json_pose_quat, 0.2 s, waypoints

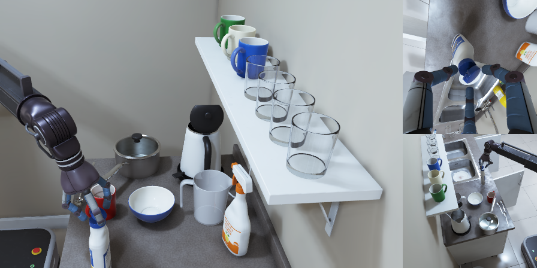R 621 -731 1138, 29 -4 -96, 95 -14 29, 52, tips 0 -34 147, 30 17 146, -30 17 147. Camera 728 -1515 1801, 16 86 -49, 99 -15 6
{"arm": {"position": [0.621, -0.731, 1.138], "rotation": [0.112, 0.750, 0.645, 0.096], "gripper": 0.052, "thumb": [0.000, -0.034, 0.147], "index": [0.030, 0.017, 0.146], "middle": [-0.030, 0.017, 0.147]}}

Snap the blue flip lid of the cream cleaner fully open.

{"arm": {"position": [0.633, -0.730, 1.145], "rotation": [0.143, 0.745, 0.641, 0.122], "index": [0.029, 0.017, 0.146]}}
